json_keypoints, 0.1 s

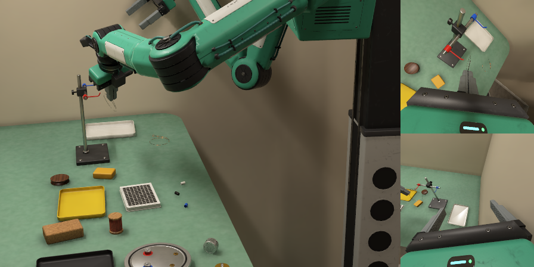R 547 -399 1201, 80 22 -55, 39 -90 20, 110. L 605 -56 1058, 10 -52 -85, -80 -55 25, 0. Camera 403 1699 1610, -2 -93 -36, -100 3 -3
{"right": {"points": [450.9, -425.3, 1267.6, 522.1, -339.9, 1188.5, 572.4, -457.1, 1214.0]}, "left": {"points": [593.8, 6.3, 1159.6, 597.2, -62.0, 1060.5, 613.5, -50.7, 1055.4]}}

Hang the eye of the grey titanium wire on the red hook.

{"right": {"points": [450.9, -425.6, 1267.4, 522.1, -340.2, 1188.3, 572.3, -457.4, 1213.9]}, "left": {"points": [609.3, 14.3, 1156.0, 602.2, -58.6, 1060.4, 619.4, -50.1, 1054.7]}}
